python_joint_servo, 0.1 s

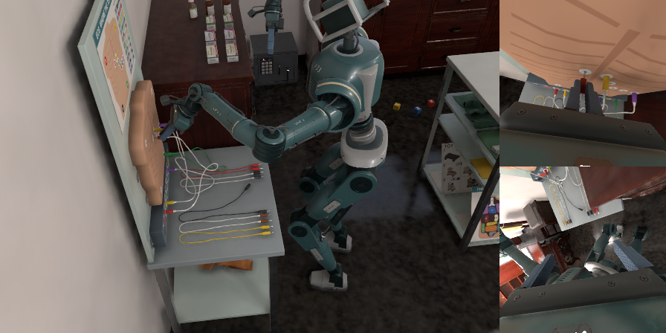R joints -25 131 53 119 -23 60 -142, 324 -88 1177, -5 60 -80, 17 -79 -59, 110. L joints 107 63 -97 98 63 -72 -121, 591 386 1085, 65 23 -73, 34 -94 1, 10. Torso joints 378. Base. Camera -22 1460 2028, 21 -71 -68, -97 -24 -4
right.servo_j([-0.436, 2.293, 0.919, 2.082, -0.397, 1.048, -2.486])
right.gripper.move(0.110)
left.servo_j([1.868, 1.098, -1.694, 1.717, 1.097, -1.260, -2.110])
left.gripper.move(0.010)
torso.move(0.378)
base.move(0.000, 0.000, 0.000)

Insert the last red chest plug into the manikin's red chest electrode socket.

left.servo_j([1.863, 1.087, -1.693, 1.690, 1.099, -1.249, -2.124])
left.gripper.move(0.000)
